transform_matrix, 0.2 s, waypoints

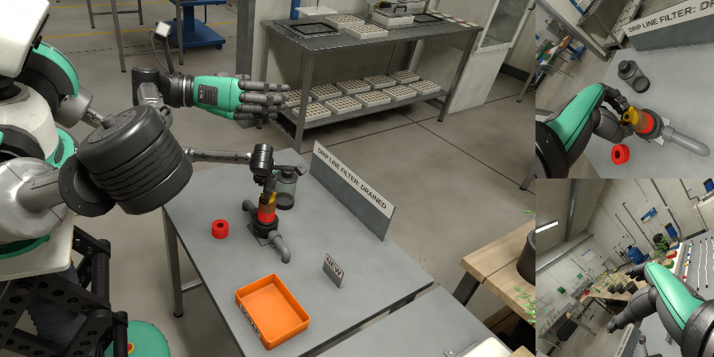R 476 -56 596, 92 36 -14, 38 -91 15, 96, tips 15 -12 123, 21 106 124, 4 106 125, -13 107 122, -28 104 102. L 577 108 163, 0 -1 -100, -46 -89 1, 30, tips 15 -24 124, 22 -70 125, 2 -67 124, -9 -40 61, -21 -39 55. Base. Camera 241 -728 910, 29 74 -61, 95 -31 8
right matrix: 0.074 0.379 0.923 0.476 0.191 -0.913 0.360 -0.056 0.979 0.150 -0.140 0.596; gripper: 0.096; thumb: 0.015 -0.012 0.123; index: 0.021 0.106 0.124; middle: 0.004 0.106 0.125; ring: -0.013 0.107 0.122; little: -0.028 0.104 0.102
left matrix: 0.886 -0.463 -0.004 0.577 -0.463 -0.886 -0.013 0.108 0.003 0.013 -1.000 0.163; gripper: 0.030; thumb: 0.015 -0.024 0.124; index: 0.022 -0.070 0.125; middle: 0.002 -0.067 0.124; ring: -0.009 -0.040 0.061; little: -0.021 -0.039 0.055
base: 0.000 0.000 0.000

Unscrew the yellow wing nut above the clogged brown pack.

right matrix: 0.074 0.379 0.923 0.476 0.191 -0.913 0.360 -0.055 0.979 0.150 -0.140 0.596
left matrix: 0.890 -0.455 -0.004 0.581 -0.455 -0.890 -0.013 0.108 0.003 0.013 -1.000 0.164; gripper: 0.044; thumb: 0.015 -0.017 0.124; index: 0.023 -0.077 0.125; middle: 0.004 -0.076 0.125; ring: -0.009 -0.040 0.063; little: -0.021 -0.038 0.057
